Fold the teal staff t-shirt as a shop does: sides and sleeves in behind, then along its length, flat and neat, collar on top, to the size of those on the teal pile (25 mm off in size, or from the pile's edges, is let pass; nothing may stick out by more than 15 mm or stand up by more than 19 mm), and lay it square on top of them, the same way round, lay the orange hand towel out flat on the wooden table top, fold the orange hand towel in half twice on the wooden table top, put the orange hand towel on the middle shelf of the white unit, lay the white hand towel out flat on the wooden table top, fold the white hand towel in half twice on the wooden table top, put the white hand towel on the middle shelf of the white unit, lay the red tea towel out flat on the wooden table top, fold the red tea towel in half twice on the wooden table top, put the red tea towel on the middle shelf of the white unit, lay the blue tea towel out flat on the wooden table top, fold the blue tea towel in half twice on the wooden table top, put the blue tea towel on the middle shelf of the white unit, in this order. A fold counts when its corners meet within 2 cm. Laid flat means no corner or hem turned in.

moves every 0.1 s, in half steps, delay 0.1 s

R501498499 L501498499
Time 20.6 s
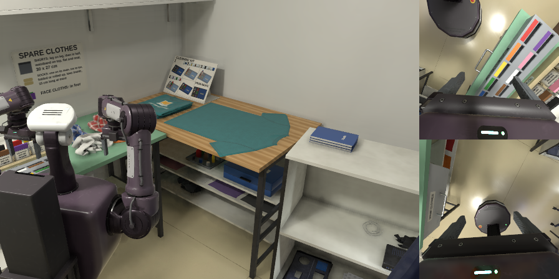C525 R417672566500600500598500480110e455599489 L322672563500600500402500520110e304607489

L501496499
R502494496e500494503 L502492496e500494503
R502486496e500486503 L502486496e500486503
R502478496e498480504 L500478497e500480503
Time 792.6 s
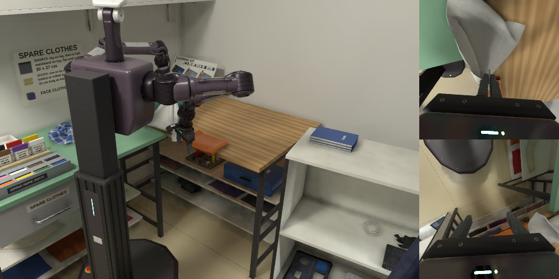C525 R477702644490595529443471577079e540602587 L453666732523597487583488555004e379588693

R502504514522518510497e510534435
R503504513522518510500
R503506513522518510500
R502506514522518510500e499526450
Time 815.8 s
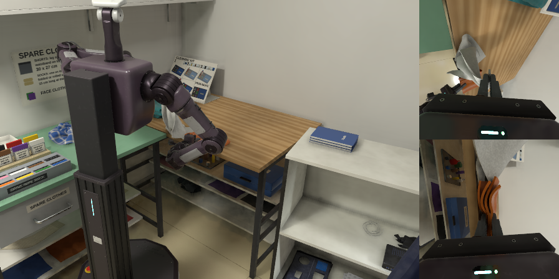C525 R495709683543518589507402516010e514660580 L444660727564574519546442567004e330594687

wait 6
R500494497500500500514
R500490497500500500516e499502490
Re498504491
R497496497
R494494490
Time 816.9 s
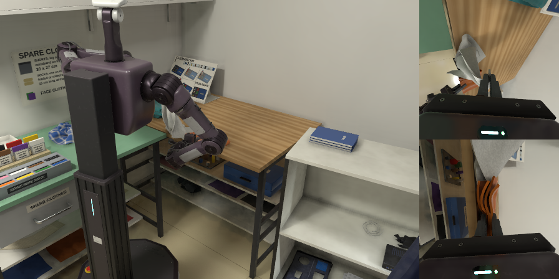C525 R495708683543518589508402516026e514660579 L444660726564574519546442567004e330594687

R490494480e493506483
R486496469e489512470
R481496463e485512465
R482496465e485512465
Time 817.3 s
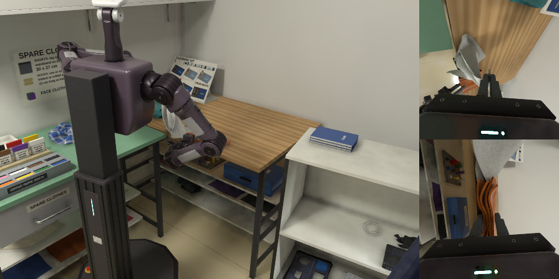C525 R492707677543518589507402516026e512662573 L444660726564574519546442567004e330594687

R488500471501500499529e485510468
R493508477501504499500e479514479
R494514481501508501540e470518487
R497520487501510501540e468520491
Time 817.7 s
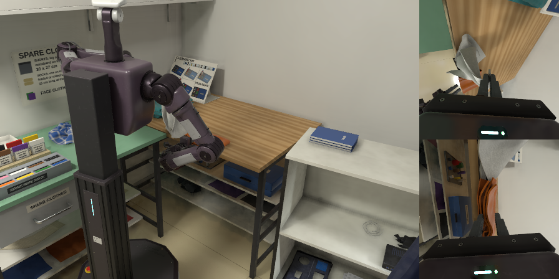C525 R490709672545517588508402515033e507665567 L444659726564574519546442567004e330594687

R499522490500508500540e470518497
R500514494500504500527e483510499
R499504496500502500500
hold
